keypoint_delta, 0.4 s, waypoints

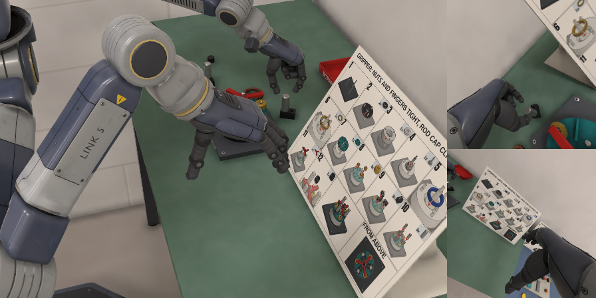R 3 538 619, 0 100 0, 96 0 28, 96, tips 15 -12 123, 21 106 124, 4 106 125, -13 107 122, -28 104 102. L 132 782 1166, 3 100 0, -100 3 -4, 16, tips 15 -25 125, 15 -68 125, 6 -43 74, -10 -40 66, -22 -39 60. Base. Camera 865, -1 64 77, 100 2 0

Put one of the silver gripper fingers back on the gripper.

R500500500t500500500 L499525501504499499495500499t500500500i500500500m500500499r500500500l500500499 B500500500
